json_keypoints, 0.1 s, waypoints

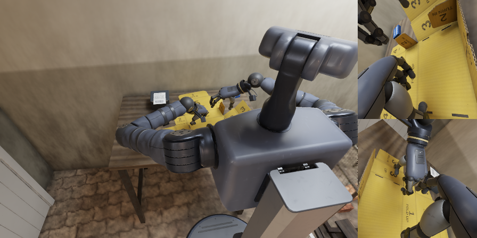R 530 -57 153, 16 17 -97, 21 96 21, 85, tips 15 -1 125, 24 97 126, 6 100 125, -10 40 65, -21 39 59. L 528 66 66, 16 9 -98, -51 86 -1, 33, tips 16 -13 112, 16 -78 110, 6 -44 74, -10 -40 66, -22 -39 60. Base. Camera -277 274 873, 72 -9 -69, -16 -99 -4
{"right": {"points": [510.9, -77.9, 269.3, 518.7, -106.9, 141.9, 540.8, -7.1, 163.4], "thumb": [15.2, -1.2, 125.1], "index": [23.6, 96.6, 125.8], "middle": [5.9, 100.0, 125.3], "ring": [-9.9, 40.1, 65.0], "little": [-21.1, 39.1, 58.8]}, "left": {"points": [508.5, 55.4, 184.4, 514.5, 88.3, 66.2, 541.5, 43.1, 66.7], "thumb": [15.7, -13.0, 111.8], "index": [15.6, -77.8, 110.1], "middle": [5.9, -43.5, 74.2], "ring": [-9.7, -39.8, 66.2], "little": [-21.6, -39.3, 59.8]}, "base": [0.0, 0.0, 0.000]}

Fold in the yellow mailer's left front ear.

{"right": {"points": [511.3, -67.4, 261.9, 519.4, -106.7, 136.2, 542.4, -0.6, 152.5], "thumb": [15.1, -5.7, 123.7], "index": [23.7, 99.2, 124.5], "middle": [6.0, 99.3, 125.3], "ring": [-9.7, 40.1, 66.6], "little": [-20.7, 39.1, 60.1]}, "left": {"points": [491.4, 74.8, 194.7, 491.5, 103.7, 75.8, 522.3, 66.2, 76.6], "thumb": [15.7, -18.0, 108.8], "index": [15.7, -75.8, 110.1], "middle": [5.9, -43.7, 74.8], "ring": [-9.8, -39.8, 67.6], "little": [-21.4, -39.4, 59.8]}}
